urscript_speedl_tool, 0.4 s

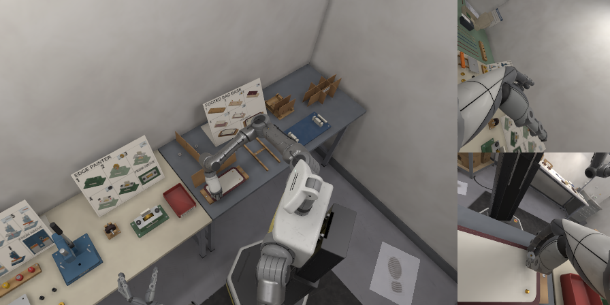R 6 1689 818, 0 100 1, 36 1 -93, 14, tips 16 34 134, 25 65 135, 7 64 135, -11 45 63. L -271 1247 280, -19 -17 97, 98 -2 19, 104, tips 9 10 133, 25 -112 135, 7 -113 135, -11 -113 131. Base. Camera 1735, 4 84 54, 100 -4 0

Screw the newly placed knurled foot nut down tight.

speedl(in_tool([-0.001, 0.001, 0.001, 0.01, 0.01, 2.08]), a=5) # right
rq_move(255) # right
set_thumb([0.000, 0.000, 0.000]) # right
set_index([0.000, 0.000, 0.000]) # right
set_middle([0.000, 0.000, 0.000]) # right
set_ring([0.000, 0.003, -0.007]) # right
speedl(in_tool([0.000, 0.000, 0.000, 0.00, 0.00, 0.00]), a=5) # left
rq_move(0) # left
set_thumb([0.000, 0.000, 0.000]) # left
set_index([0.000, 0.000, 0.000]) # left
set_middle([0.000, 0.000, 0.000]) # left
set_ring([0.000, 0.000, 0.000]) # left
set_base([0.000, 0.000, 0.000])
